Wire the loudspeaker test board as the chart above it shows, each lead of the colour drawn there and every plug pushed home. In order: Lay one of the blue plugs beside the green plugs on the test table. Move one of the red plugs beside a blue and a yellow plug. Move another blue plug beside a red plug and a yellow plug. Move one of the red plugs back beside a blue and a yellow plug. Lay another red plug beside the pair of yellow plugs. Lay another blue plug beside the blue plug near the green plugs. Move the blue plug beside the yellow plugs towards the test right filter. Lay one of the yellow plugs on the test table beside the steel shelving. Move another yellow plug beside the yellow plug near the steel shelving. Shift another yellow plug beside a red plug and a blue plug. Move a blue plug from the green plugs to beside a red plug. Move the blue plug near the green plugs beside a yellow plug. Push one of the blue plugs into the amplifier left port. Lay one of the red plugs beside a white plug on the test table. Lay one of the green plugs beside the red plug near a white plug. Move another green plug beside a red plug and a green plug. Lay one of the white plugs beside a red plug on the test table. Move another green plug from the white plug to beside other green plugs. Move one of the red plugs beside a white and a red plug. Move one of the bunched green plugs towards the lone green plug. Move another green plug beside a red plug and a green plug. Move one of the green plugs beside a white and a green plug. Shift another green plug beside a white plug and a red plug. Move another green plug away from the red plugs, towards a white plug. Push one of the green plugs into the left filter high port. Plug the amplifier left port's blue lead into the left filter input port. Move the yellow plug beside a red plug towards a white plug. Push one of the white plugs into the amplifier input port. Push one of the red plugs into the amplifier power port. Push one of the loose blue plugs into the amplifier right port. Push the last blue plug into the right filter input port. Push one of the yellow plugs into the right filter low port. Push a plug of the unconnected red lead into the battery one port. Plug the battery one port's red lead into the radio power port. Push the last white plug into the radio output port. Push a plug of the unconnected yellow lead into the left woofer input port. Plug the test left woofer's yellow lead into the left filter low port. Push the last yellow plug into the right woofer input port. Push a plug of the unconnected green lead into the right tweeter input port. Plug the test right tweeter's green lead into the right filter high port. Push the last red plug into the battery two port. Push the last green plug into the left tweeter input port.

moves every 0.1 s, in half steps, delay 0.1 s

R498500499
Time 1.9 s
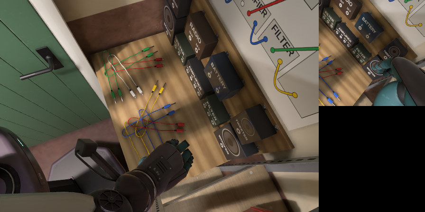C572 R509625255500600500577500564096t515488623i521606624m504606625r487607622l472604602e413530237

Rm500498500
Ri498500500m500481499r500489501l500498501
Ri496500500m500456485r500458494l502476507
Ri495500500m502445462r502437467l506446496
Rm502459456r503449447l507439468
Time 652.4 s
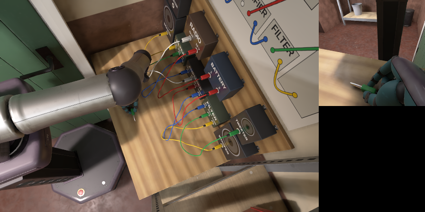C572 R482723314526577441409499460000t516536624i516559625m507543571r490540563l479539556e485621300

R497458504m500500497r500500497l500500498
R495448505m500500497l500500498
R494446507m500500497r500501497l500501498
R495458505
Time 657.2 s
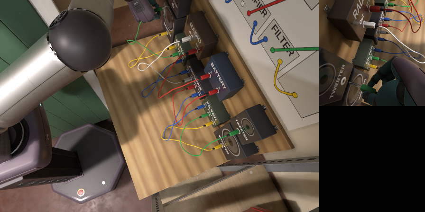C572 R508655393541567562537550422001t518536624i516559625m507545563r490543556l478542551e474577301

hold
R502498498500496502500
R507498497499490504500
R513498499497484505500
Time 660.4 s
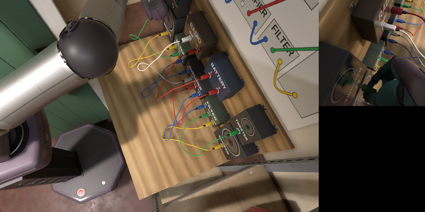C572 R516655397529570565544550425000t516537624i516559625m507545563r490543556l478542551e476581300

R526490514t505531485i507467483
R527492516t505533482i507466482
R527492516
R526494514
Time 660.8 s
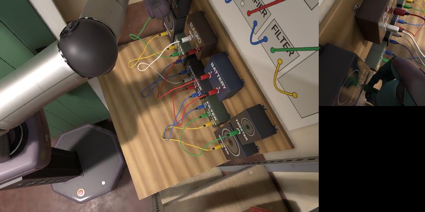C572 R518654398529571564543550425000t513539623i515561625m507545563r490543556l478542551e476582301

hold
R511492506
hold
hold
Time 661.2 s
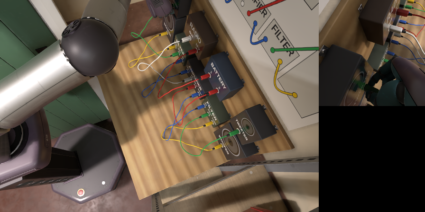C572 R520654398529571564543550425000t513540623i515561625m507545563r490543556l478542551e476583302

hold
hold
hold
R506496501
R501498496t505524489i505472488
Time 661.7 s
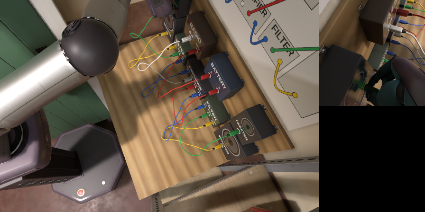C572 R520654399529571564543550425000t513540623i515561625m507545563r490543556l478542551e476583302

Rt502509497i502490497
R501498496t500499500i500501500
Rt499497500i499503500
Rt500496500i500505500
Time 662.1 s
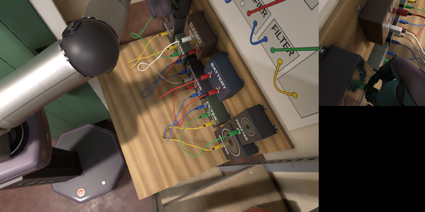C572 R520654398530570565544550425000t513538623i515562626m507545563r490543556l478542551e476582301

Ri500504500
Ri500502500
R496496497t501496501i500499500m500499505r500498504l500499501
Rt502495501i500498500m500498507r500499503l501498505
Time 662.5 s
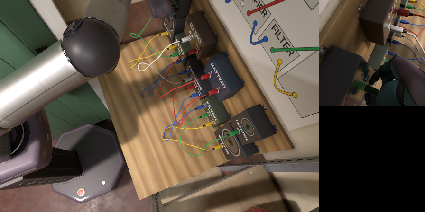C572 R520654398530570565544550426006t513534623i515567626m507545563r490543556l478542551e476582301

R495492493m499498507r500498507l500499504
R494488489t501496501m499500502r500500504l500499503
R487478475t501498500m500500502r500500504l500500502
R477468463500498500500t501497500i500501500m500500502r500500502
